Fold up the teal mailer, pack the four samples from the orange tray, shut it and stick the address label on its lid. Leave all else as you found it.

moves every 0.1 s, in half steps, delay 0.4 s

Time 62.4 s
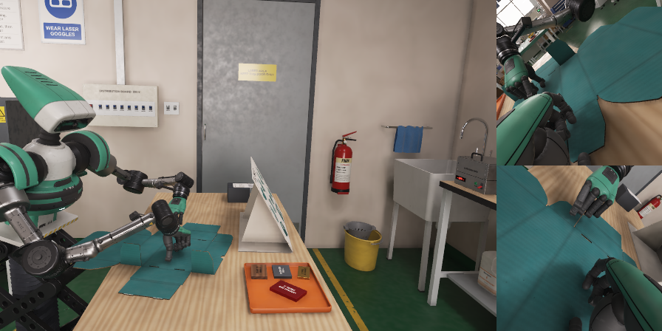C512 R445639536502600503518497598027t516518606i516576607m506544574r490540566l478539560e370617483 L431636590497599484514516598028t516484607i516424607m506456575r490460566l478461559e374609670

Lt499495498
L498502488t499494498
L498490490
L498474490t499494498
L499460486t499493497
R498528500 L498456478
L496452464t499493496
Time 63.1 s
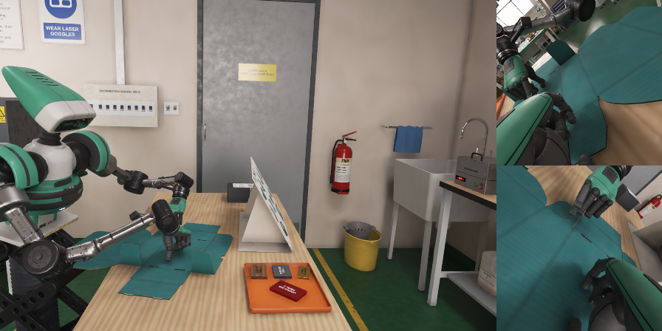C512 R445638536502600503518497598027t516518606i516576608m506544574r490540566l478539560e370617483 L430636589497599484514516598030t517485608i516424607m506456575r490460566l478461559e375609669

L493452452
L491458437t498494498
L489472427t498497499
R500530500 L490488421t498500500
Rt504498502 L490504421t499502501
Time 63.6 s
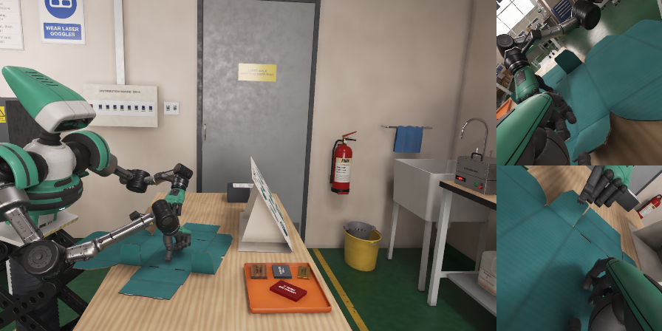C512 R445638536502600503518497598027t516518607i516576608m506544574r490540566l478539560e370617483 L430625586497599484514516598026t517481606i516424607m506456575r490460566l478461559e378607669

L490522425t499503502
L492536436t500504502
R498530500t503497502 L495546450t500505502
L495546462t500504501
L495546470t500503501
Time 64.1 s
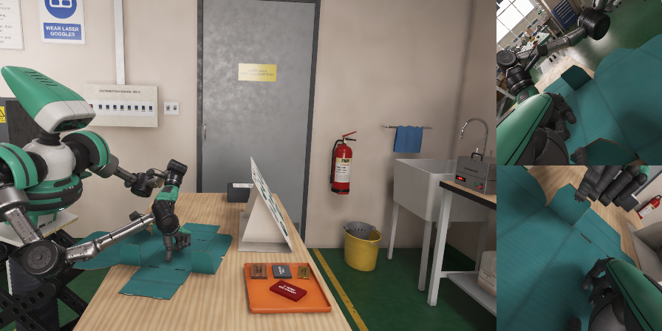C512 R445638536502600503518496598027t516518606i516576608m506544574r490540566l478539560e370617483 L426619568497599484514516598021t515476604i516424607m506456575r490460566l478461559e386610659

L494546479t501502501
L498542488
L502522498
L505478507
Rt502497502 L507444517
